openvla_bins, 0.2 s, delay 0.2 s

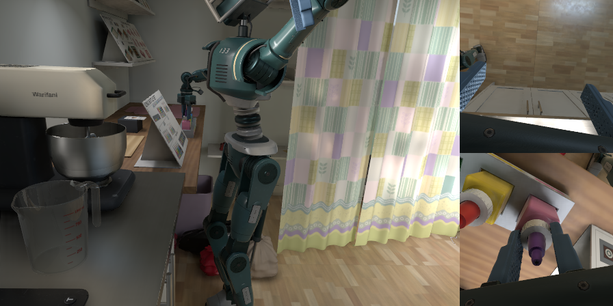R -239 -201 1825, -5 95 29, 69 25 -68, 32. L 151 -268 679, 27 93 26, -8 29 -95, 110. Base. Camera 1321, 5 -95 -30

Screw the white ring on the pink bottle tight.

128 128 128 128 128 128 98 128 128 128 128 128 128 255 128 128 128
